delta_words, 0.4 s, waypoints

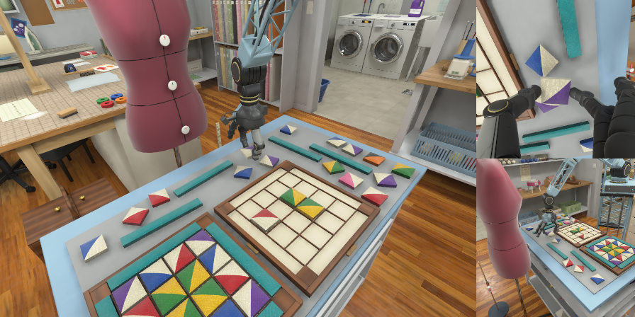R 19 479 726, -1 100 1, -42 -1 91, 52, tips 0 -40 176, 30 111 167, 0 36 178, -30 114 166. Base. Camera 563, -3 58 81, 100 5 0

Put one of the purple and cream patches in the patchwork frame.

R left 3 near 59 ccw 26 close 15t500503499i500500500m500495500r500500500 B500500500
